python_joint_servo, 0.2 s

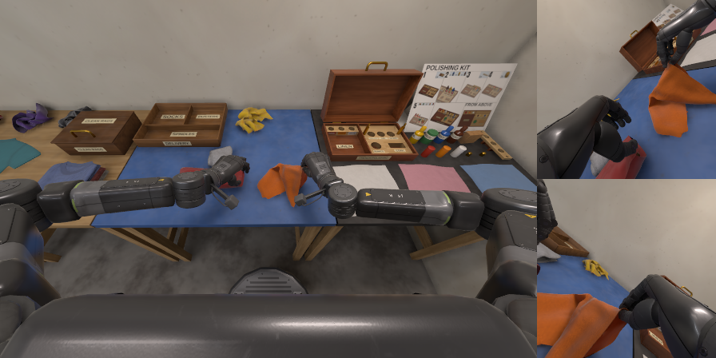R joints 59 51 -97 122 -23 -61 98, 476 -130 121, 58 13 -81, 79 18 59, 0, tips 14 39 125, 19 52 126, 4 48 126, -13 47 122, -28 49 109. L joints 64 52 -95 125 3 -48 76, 435 93 120, 34 -18 -92, -80 46 -38, 32, tips 15 -23 124, 21 -70 126, 4 -70 125, -13 -70 122, -27 -72 109. Torso joints 362. Base. Head 0 54. Camera 66 0 624, 58 0 -82, 0 -100 0
right.servo_j([1.033, 0.890, -1.695, 2.121, -0.401, -1.067, 1.714])
right.gripper.move(0.000)
right.move_thumb(0.014, 0.039, 0.125)
right.move_index(0.019, 0.052, 0.126)
right.move_middle(0.004, 0.048, 0.126)
right.move_ring(-0.013, 0.047, 0.122)
right.move_little(-0.028, 0.049, 0.109)
left.servo_j([1.125, 0.914, -1.658, 2.187, 0.058, -0.839, 1.324])
left.gripper.move(0.032)
left.move_thumb(0.015, -0.023, 0.124)
left.move_index(0.021, -0.070, 0.126)
left.move_middle(0.004, -0.070, 0.125)
left.move_ring(-0.013, -0.070, 0.122)
left.move_little(-0.027, -0.072, 0.109)
torso.move(0.362)
base.move(0.000, 0.000, 0.000)
head.move(0.000, 0.951)

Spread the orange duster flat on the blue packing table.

right.servo_j([1.055, 0.896, -1.686, 2.126, -0.351, -1.062, 1.692])
right.gripper.move(0.001)
right.move_thumb(0.017, 0.062, 0.115)
right.move_index(0.019, 0.037, 0.120)
right.move_middle(0.005, 0.041, 0.122)
right.move_little(-0.028, 0.050, 0.109)
left.servo_j([1.031, 0.924, -1.626, 2.232, -0.084, -0.924, 1.413])
left.move_index(0.020, -0.071, 0.126)
left.move_ring(-0.013, -0.071, 0.122)
left.move_little(-0.028, -0.073, 0.109)
